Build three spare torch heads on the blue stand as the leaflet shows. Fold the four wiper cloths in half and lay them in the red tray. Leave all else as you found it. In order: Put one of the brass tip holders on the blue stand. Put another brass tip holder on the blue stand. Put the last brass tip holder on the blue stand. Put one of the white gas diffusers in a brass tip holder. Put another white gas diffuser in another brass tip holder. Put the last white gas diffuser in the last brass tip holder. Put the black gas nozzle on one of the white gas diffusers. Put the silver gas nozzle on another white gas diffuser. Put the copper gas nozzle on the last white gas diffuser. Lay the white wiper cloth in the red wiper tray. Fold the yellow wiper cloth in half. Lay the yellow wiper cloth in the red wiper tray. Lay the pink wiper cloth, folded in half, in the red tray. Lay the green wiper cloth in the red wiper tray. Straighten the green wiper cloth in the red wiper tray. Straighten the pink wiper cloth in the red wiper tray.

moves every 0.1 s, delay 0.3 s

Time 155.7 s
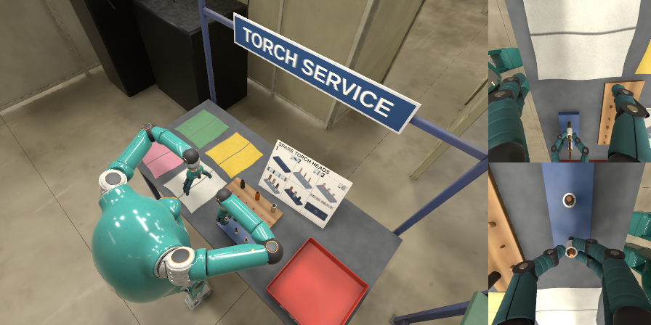C554 R475812388500600500430500429011t500486645i512511646m488516647e521749329 L437795431500600500576500565126t500575645i512426647m488426647e380749476

R500509500
R500509500
R500508500
R500507500
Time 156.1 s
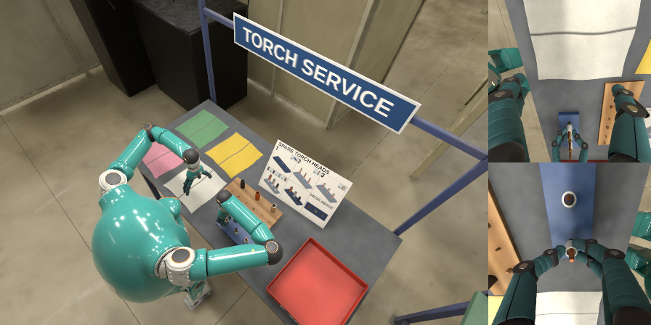C554 R475815388500600500430500429011t500486645i512511646m488516647e521751329 L437795431500600500576500565126t500575645i512426647m488426647e380749476

R500505500
R500503500
R500503500
Ri500497498m500493497
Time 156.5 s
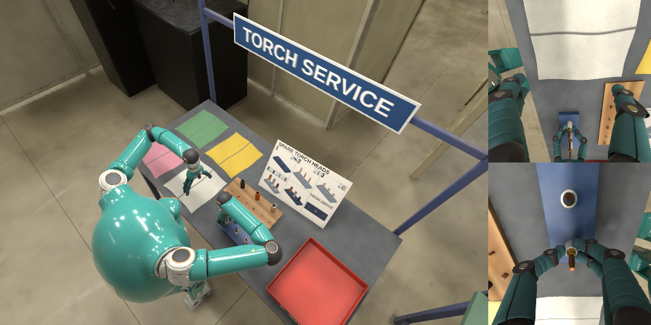C554 R475819388500600500430500429011t500486645i512511646m488516647e521753329 L437795431500600500576500565126t500575645i512426647m488426647e380749476

Rt500506498m500492497
Rt500507498i500496499
Ri500497499
R500501499
R499500499t500505498m500494498
R499500499t500502500i500499500m500498500
Rt500499500i500501500m500501500
Rt500498500i500503500m500502500
